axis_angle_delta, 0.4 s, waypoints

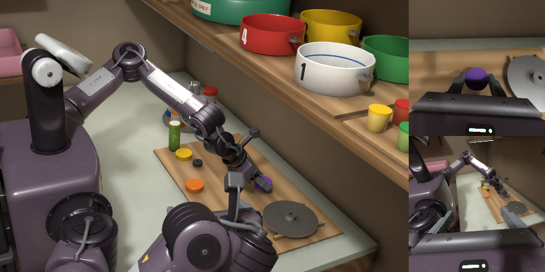R 254 -322 327, 21 91 -36, 98 -22 0, 110. L 637 53 41, 70 -10 -71, -15 -99 0, 53. Base. Camera -40 -868 827, 40 77 -50, 90 -43 5

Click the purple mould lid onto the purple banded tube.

right position: -0.1 0.1 0.0
left position: -0.3 12.8 8.4; rotation: -0.01 -0.01 1.00 11.8; gripper: 4.3
base: 0.0 0.0 0.0
